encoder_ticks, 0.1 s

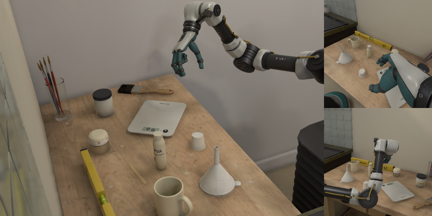R joints 58 67 100 98 -102 26, 459 -403 258, -9 46 -89, 98 18 -1, 70, tips 15 4 124, 24 90 125, 6 90 125, -10 41 66, -21 39 60. Torso joints 251. Camera 1012 818 920, -28 -81 -52, -92 37 -8
2711,2813,3184,3166,886,2341,70,15,4,124,24,90,125,6,90,125,-10,41,66,-21,39,60,251

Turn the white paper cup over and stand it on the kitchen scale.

2680,2747,3107,3179,919,2301,71,15,4,124,23,90,125,6,90,125,-10,40,66,-20,39,60,251
